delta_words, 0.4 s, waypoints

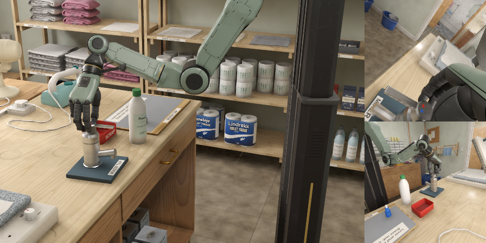R -302 685 1563, 0 100 0, -33 0 -94, 30, tips 20 32 148, 31 82 150, 8 81 150, -14 49 75. Camera 850, 0 40 92, 100 -1 0

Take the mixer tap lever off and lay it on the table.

R right 1 up 13 tipaway 0 close 15t505543481i497477492m499477490r500501495
